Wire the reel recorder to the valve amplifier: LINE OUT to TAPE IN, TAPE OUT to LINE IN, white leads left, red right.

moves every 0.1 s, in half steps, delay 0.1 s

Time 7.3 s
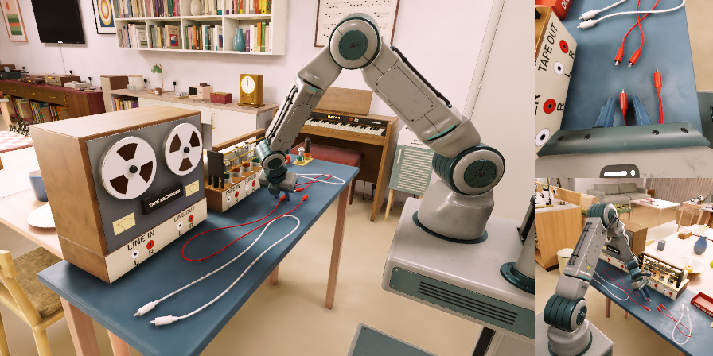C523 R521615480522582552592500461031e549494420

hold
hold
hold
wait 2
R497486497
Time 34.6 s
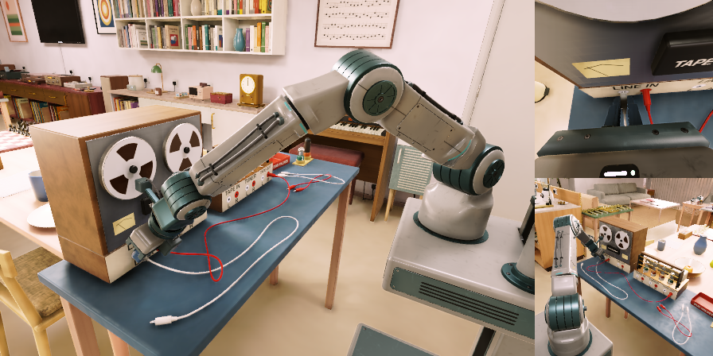C523 R438606385446579530548500588012e543513377

R479502511
hold
hold
R489500506
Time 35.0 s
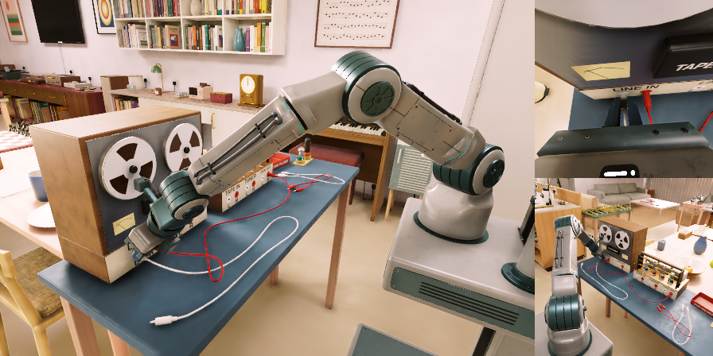C523 R437606385446579530548500588012e542514377

R493500502
R499498499
R501498499
R501496499
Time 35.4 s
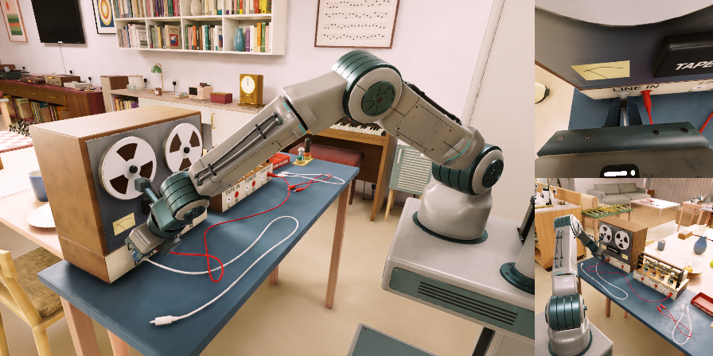C523 R437606385445578530548500588012e543513376

hold
R501496499
R503496497
R503496497501500501519
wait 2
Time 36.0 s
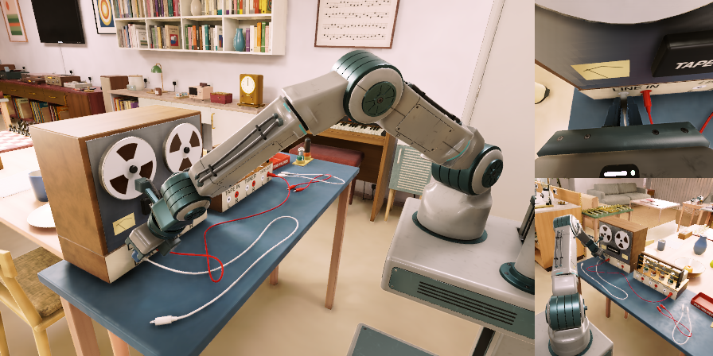C523 R437606385445578530548500588030e543513375

hold
R501500501
R506490500
R514478494499498499500
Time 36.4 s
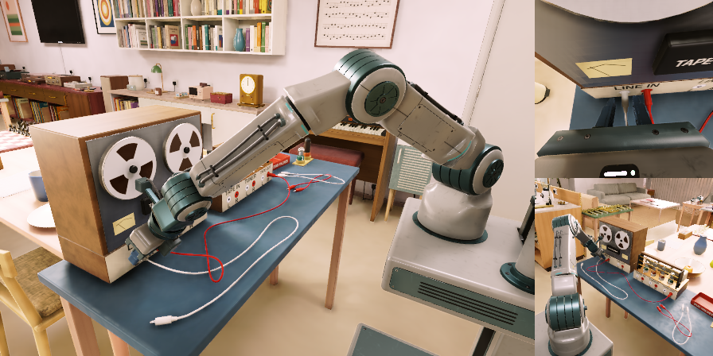C523 R438605385444577530548500588031e544512375

R524468482499492499500
R534464471499482499500
R539474459500472497500
R537484453498466496500
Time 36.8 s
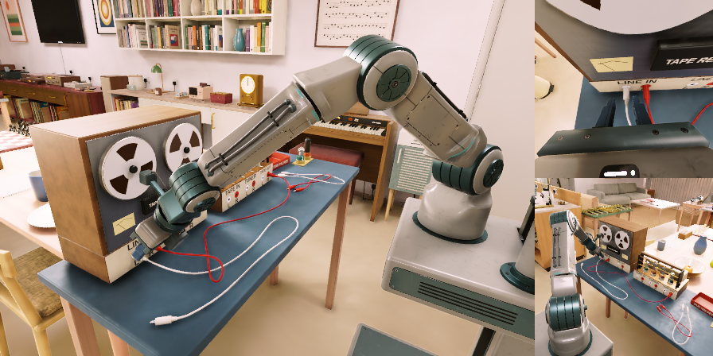C523 R443599380443578525540500592031e550503376

R537496447498464496500
R538500445498464496500
R539502444498464496500
R538502445498462496500
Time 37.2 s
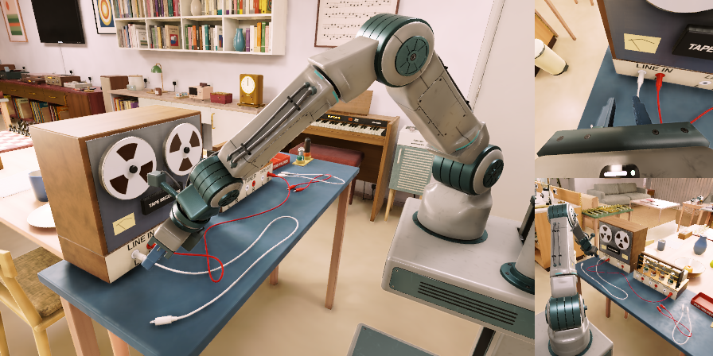C523 R451598369441580509515500599031e554497379

R538504445500462494500
R537506447500464494500
R537506447500468497500
R535506451500474497500
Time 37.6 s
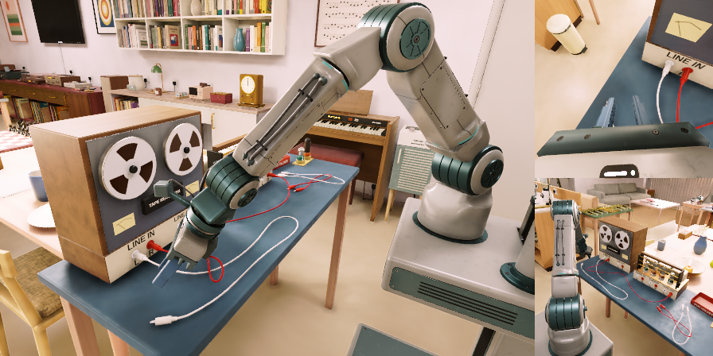C523 R458599359443582495491500600031e554494384

R530504460500484497500
R520502472500492497500
R512502484
R505500494500500500500
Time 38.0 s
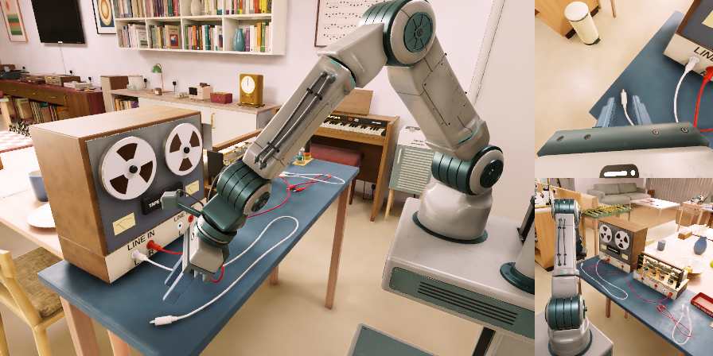C523 R464600350445583488478500598031e555493384

hold
hold
R496512502
R493526502
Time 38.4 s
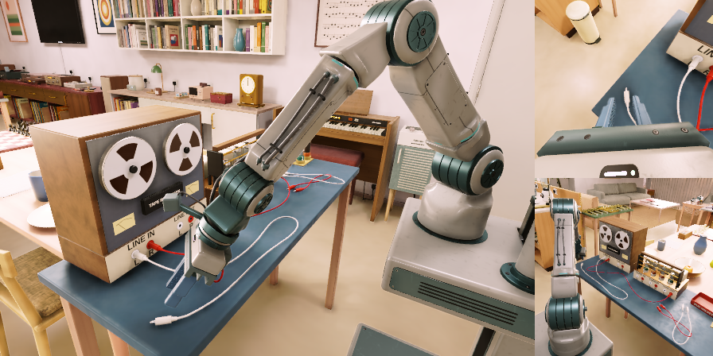C523 R464600350445583488478500598031e555493383

R487544502500498500500
R485552502
R486548501500498500500
R490538499
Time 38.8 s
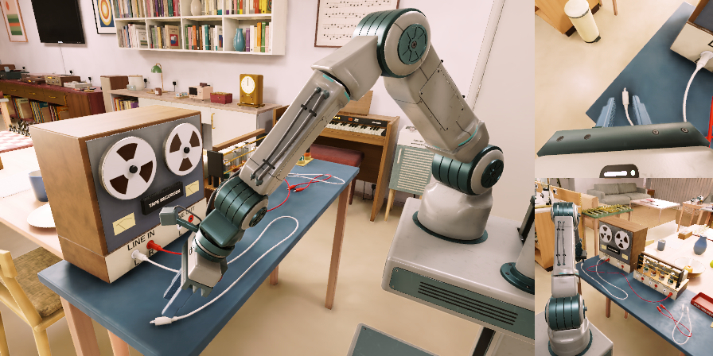C523 R461609351445583487477500597031e551499380

R493526499
R494520500
R497512500
R500504500
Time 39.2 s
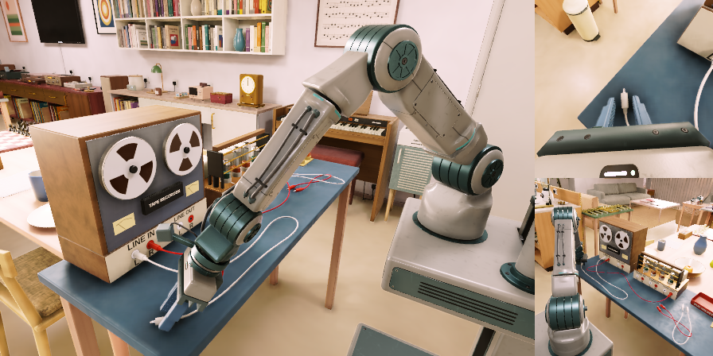C523 R460615350445583487477500597031e549503379

hold
hold
R500500500500500500470
hold
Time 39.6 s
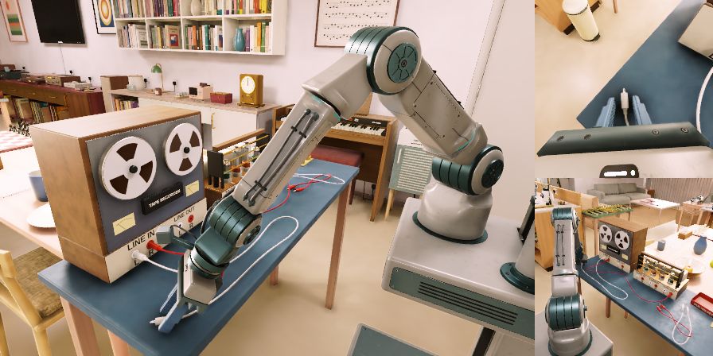C523 R460615350445583487477500597031e549503378

hold
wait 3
R503486503
R506470502
R512446505
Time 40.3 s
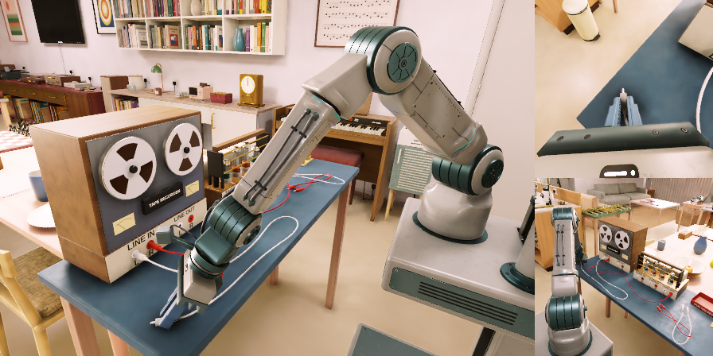C523 R460613350445583487477500597011e550501379

R516430512
R516420536
R514424563500504500500
R515444588500508500500
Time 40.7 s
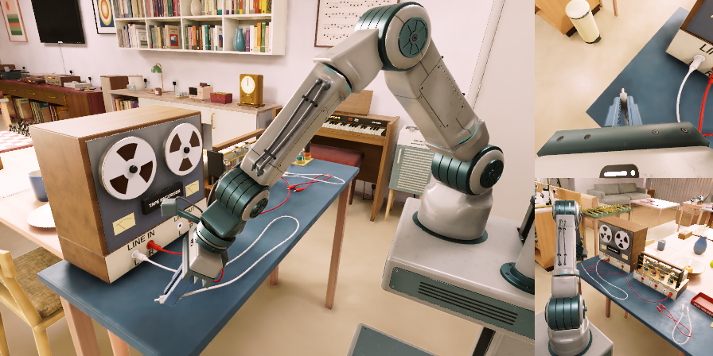C523 R463599355445583487477500597011e556490389

R517466601500512500500
R525484608500516500500
R532492609500518500500
R539498607500520500500
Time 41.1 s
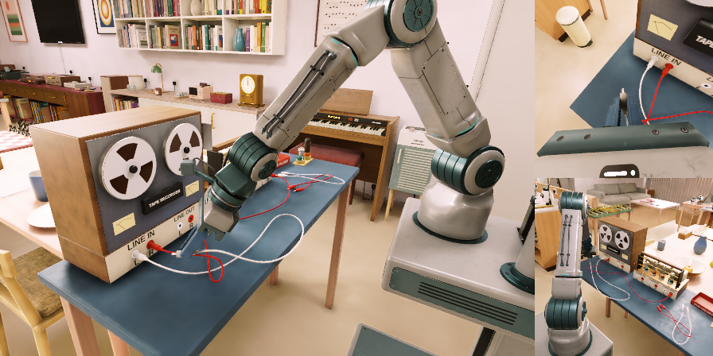C523 R468593376444582492486500599011e562483398

R540502605501520499500
R542506604501520499500
R540508605500520500500
R543508605500520500500
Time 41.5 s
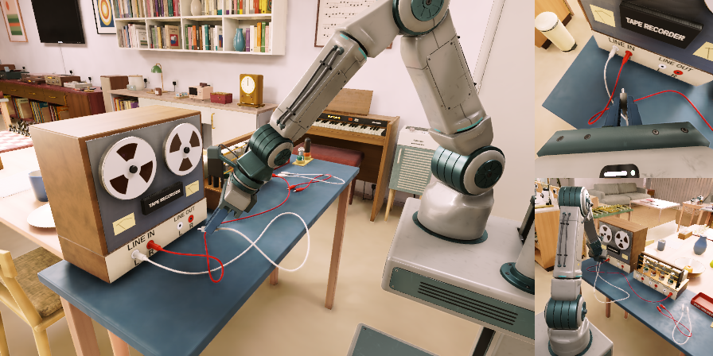C523 R475593395444583499499500600011e566479400

R543508605500520500500
R546510605501520499500
R546510605501520499500e506494511
R544508604500520500500e503496511
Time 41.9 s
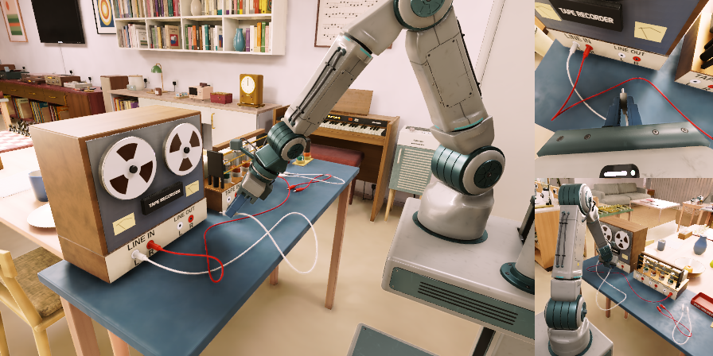C523 R485595420445583508515500599011e570477404

R546508602500520500500e501498520
R544510604500520500500e499498528
R544510604500520500500e498500533
R546510605501520499500e497502537
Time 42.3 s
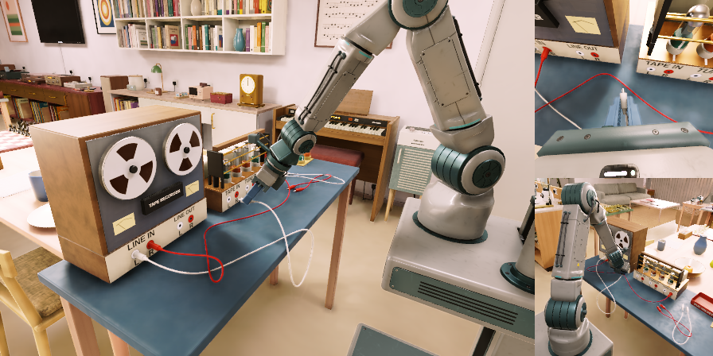C523 R494597442446583516529500596011e570476410

R546508605503520500500e497502540
R546508605503520500500e497504543
R544510604500518500500e496506547
R544510604500516500500e497508554
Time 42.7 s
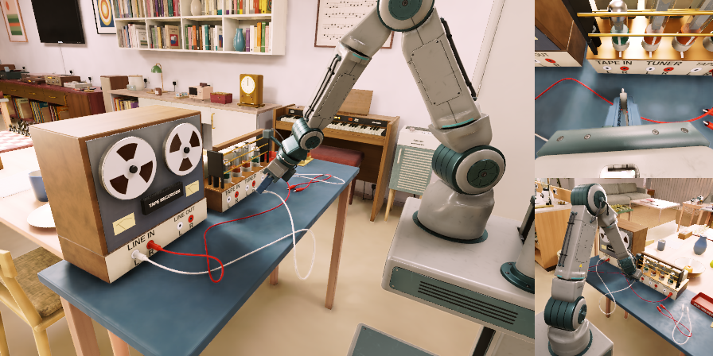C523 R503599461449582523541499591011e569477416

R543510605500512500500e499510561
R540512602e501512568
R534516600500504500500e501516571
R519520590e495522565
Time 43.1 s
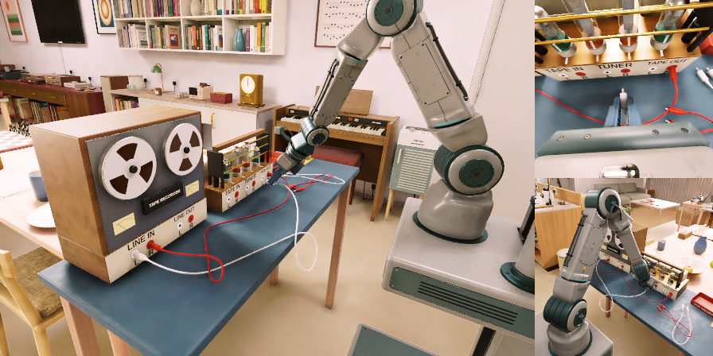C523 R512601485451583528548499588011e569479433

R503524575e488528556
R487522547e482526538
R482518524e480522520
R488510508500500500500e486512506
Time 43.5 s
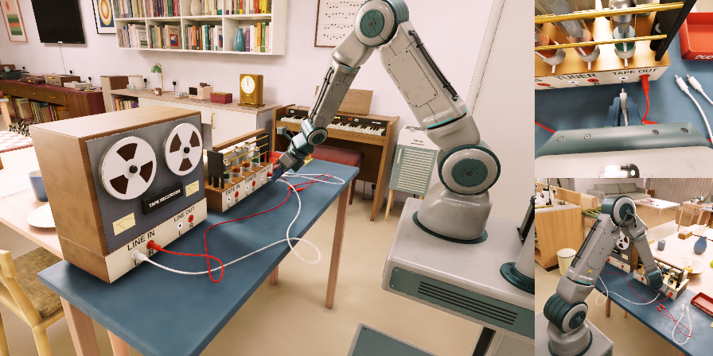C523 R512606498451583528549499587011e566485441

Re494504500
R500500500
hold
hold
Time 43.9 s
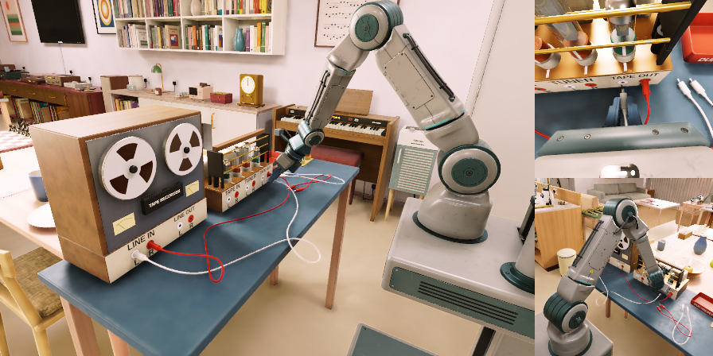C523 R511607499451583528549499587011e565485441

R495498503
R491496508
R486498509
R485500508
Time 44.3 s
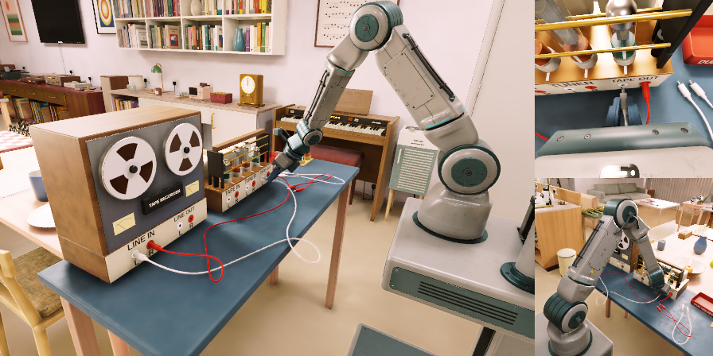C523 R509606500451583528549499587011e565485443

R486502506
R486502509
R484500509
R478502513
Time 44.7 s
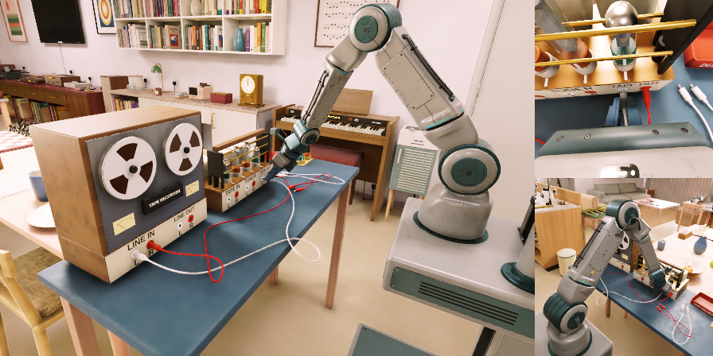C523 R508607501451583528549499587011e565486444

R477504511
R475504513
hold
R479504511
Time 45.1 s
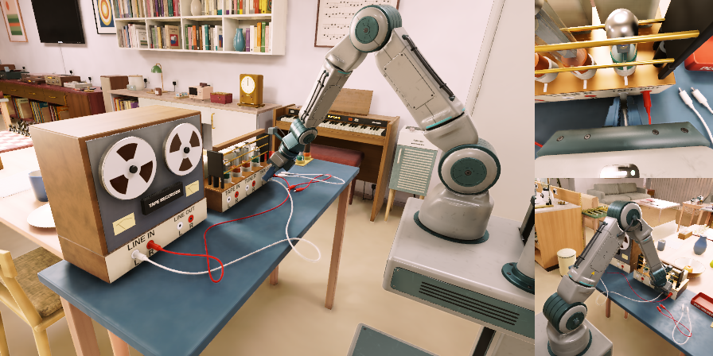C523 R506607502452583528549499587011e566487446

hold
hold
R485502508
R490502505
R493500502
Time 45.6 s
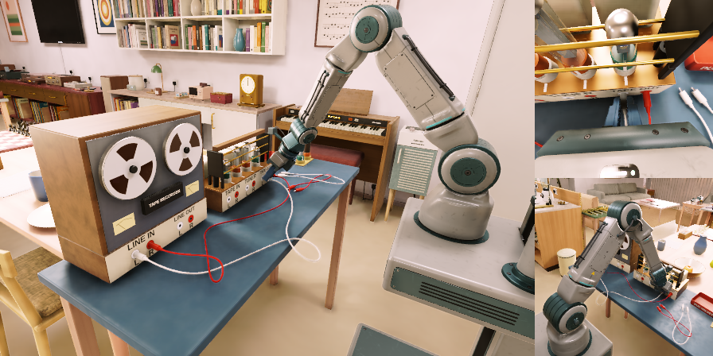C523 R506607502452583528549499587011e566487446

R499500499
hold
hold
R499500499499498501519
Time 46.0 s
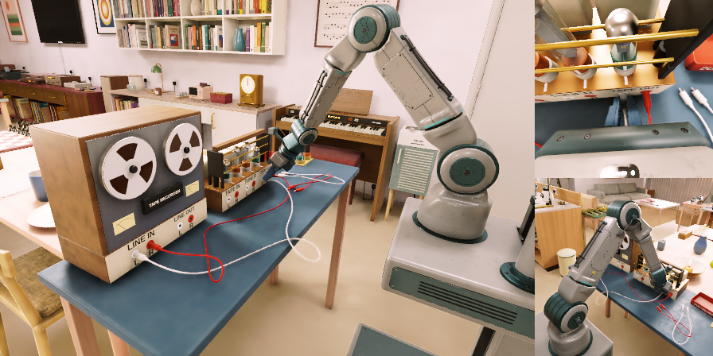C523 R506607502451583528549499587011e565486445

hold
hold
hold
R501498499
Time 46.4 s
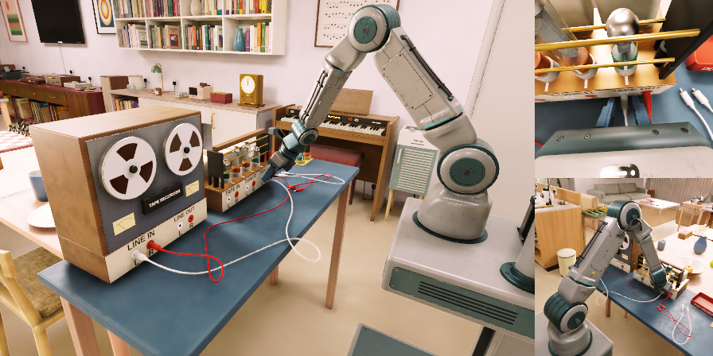C523 R506607501451583527549500587030e565486445

R505490497
R512478495
R526466501500496500500e535474497
R538462515500488500500
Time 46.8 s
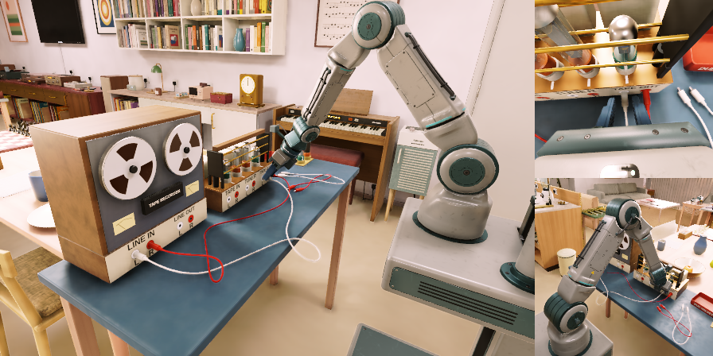C523 R508604501450582527548500588030e568485445

R544472544500480500500
R544488571500474500500
R542502585499470499500
R541506587499470499500
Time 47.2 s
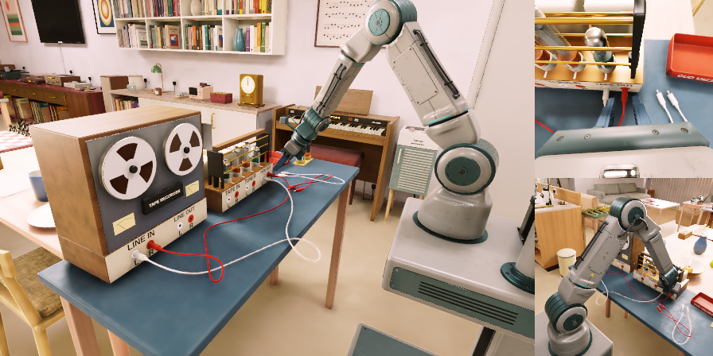C523 R517599514447583518532500595030e576484453

R539508577500474500500
R532508566500480500500
R523504550500488500500
R513502533
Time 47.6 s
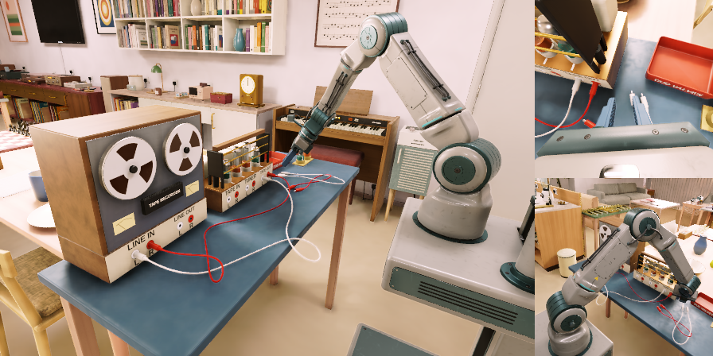C523 R524600527445583510518500598030e576489462

R507500517
hold
hold
hold
R497512500501500501494
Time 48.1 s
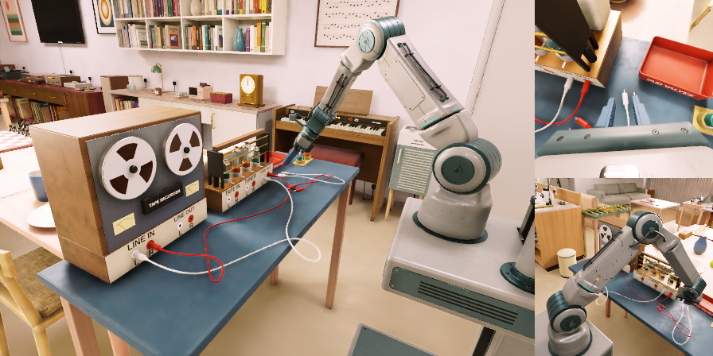C523 R525600530445583510517500598030e577491464

R493526499501498501500
R489542498500496500500
R486550498500494500500
R487548499
